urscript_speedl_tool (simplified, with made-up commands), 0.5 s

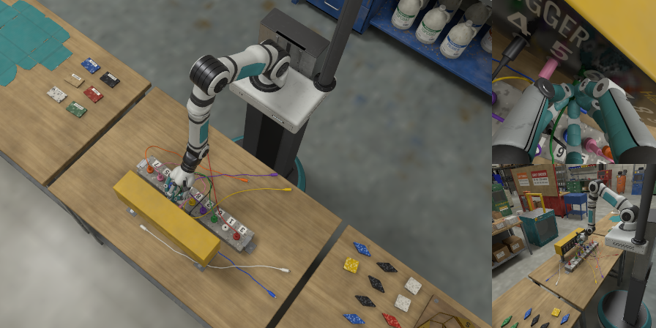R -195 1802 688, -41 74 -53, -62 20 76, 9, tips 0 -11 145, 10 -3 144, 6 9 144, -9 13 146, -15 -4 146. Base. Camera 1965, 5 90 42, 100 -6 0

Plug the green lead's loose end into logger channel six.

speedl(in_tool([0.008, -0.002, -0.005, 0.00, 0.00, 0.00]), a=5)
rq_move(255)
set_thumb([0.000, -0.006, 0.002])
set_index([0.007, -0.002, 0.003])
set_middle([0.003, 0.007, 0.003])
set_ring([-0.005, 0.004, 0.003])
set_little([-0.005, -0.001, 0.004])
set_base([0.000, 0.000, 0.000])
